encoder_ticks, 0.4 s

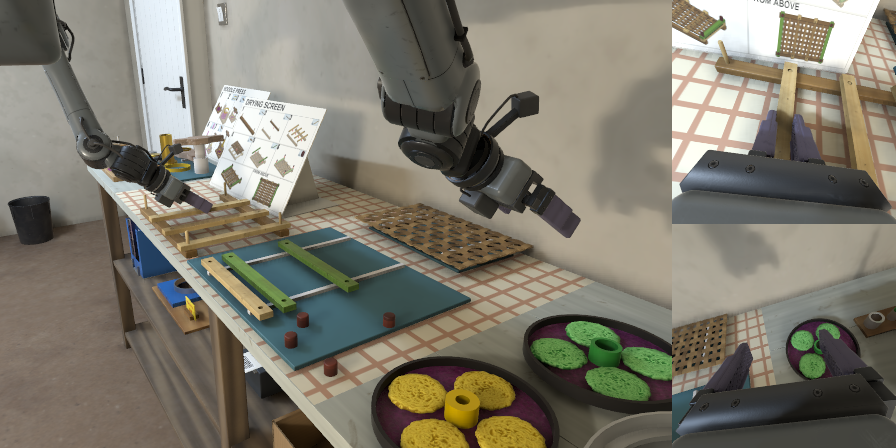R joints 89 69 -124 106 -3 -37 -74, 600 -395 209, 82 -6 -57, -8 -100 0, 94. L joints 28 75 -103 106 42 -30 -105, 381 426 33, 79 6 -62, 7 -100 0, 23. Torso joints 512. Base. Camera 50 -813 418, 48 81 -33, 86 -50 0
3064,2833,635,3256,2009,1629,1210,94,2370,2897,879,3254,2525,1708,854,23,512,0,0,2048

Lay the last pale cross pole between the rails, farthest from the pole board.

3064,2834,635,3256,2009,1629,1209,94,2373,2899,880,3257,2514,1706,858,38,512,0,0,2048
